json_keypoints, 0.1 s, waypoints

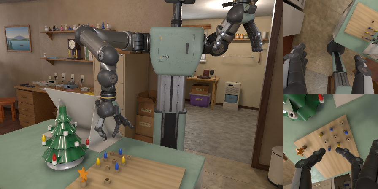R 565 -277 144, -2 1 -100, -78 63 2, 27, tips 0 -23 145, 23 103 129, 0 21 146, -23 103 129. L 511 195 501, 0 0 -100, 0 -100 0, 126, tips 0 76 145, 23 -74 147, 0 -74 147, -23 -74 147. Base. Camera 1304 -84 471, -98 -9 -20, -9 100 2
{"right": {"points": [567.6, -278.6, 264.3, 583.1, -291.9, 143.8, 546.9, -262.4, 144.9], "thumb": [0.0, -23.3, 144.9], "index": [23.0, 103.0, 128.8], "middle": [0.0, 21.1, 146.3], "ring": [-23.0, 102.7, 128.9]}, "left": {"points": [510.8, 195.2, 621.4, 510.6, 122.3, 501.4, 510.6, 268.4, 501.5], "thumb": [0.0, 75.7, 144.9], "index": [23.0, -74.0, 146.6], "middle": [0.0, -74.0, 146.6], "ring": [-23.0, -74.0, 146.6]}, "base": [0.0, 0.0, 0.000]}

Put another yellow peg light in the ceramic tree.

{"right": {"points": [558.0, -226.4, 211.9, 568.8, -243.9, 91.4, 544.7, -203.4, 92.5], "thumb": [0.0, -23.3, 144.8], "index": [23.0, 103.1, 128.5], "middle": [0.0, 22.2, 146.3], "ring": [-23.0, 102.6, 129.0]}, "left": {"points": [510.7, 195.2, 621.4, 510.6, 122.1, 501.4, 510.6, 268.2, 501.4]}, "base": [0.3, -0.4, 0.001]}
